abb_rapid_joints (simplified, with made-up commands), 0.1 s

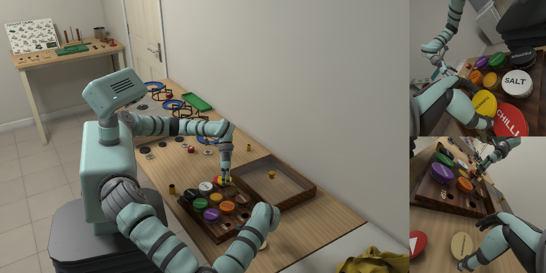R joints 43 62 -38 104 108 -71 -10, 479 -210 53, 0 0 -100, 38 92 0, 70, tips 12 -2 105, 20 80 105, 5 81 105. L joints 56 43 -40 101 119 -95 -15, 444 80 88, 1 0 -100, 18 98 0, 52, tips 13 -7 105, 20 -71 105, 5 -71 105. Torso joints 253. Base. Camera 117 -1016 969, 19 84 -51, 97 -25 -4
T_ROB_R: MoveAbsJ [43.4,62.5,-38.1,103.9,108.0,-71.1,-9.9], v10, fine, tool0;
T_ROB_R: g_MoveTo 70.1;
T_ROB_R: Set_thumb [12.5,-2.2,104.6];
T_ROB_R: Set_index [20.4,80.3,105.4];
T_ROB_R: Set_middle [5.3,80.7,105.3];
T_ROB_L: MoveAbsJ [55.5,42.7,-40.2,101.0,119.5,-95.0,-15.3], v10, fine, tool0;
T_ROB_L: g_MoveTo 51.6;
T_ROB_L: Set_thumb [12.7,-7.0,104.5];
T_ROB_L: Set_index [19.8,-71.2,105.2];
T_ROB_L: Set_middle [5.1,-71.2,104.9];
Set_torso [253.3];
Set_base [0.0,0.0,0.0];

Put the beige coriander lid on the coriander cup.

T_ROB_R: Set_thumb [12.6,-2.2,104.6];
T_ROB_R: Set_middle [5.3,80.9,105.3];
T_ROB_L: MoveAbsJ [56.9,39.1,-43.6,104.5,120.0,-95.7,-14.7], v300, fine, tool0;
T_ROB_L: g_MoveTo 36.6;
T_ROB_L: Set_thumb [13.7,-26.6,102.6];
T_ROB_L: Set_index [19.0,-62.1,104.4];
T_ROB_L: Set_middle [5.1,-61.3,103.1];
Set_base [0.0,0.1,0.0];
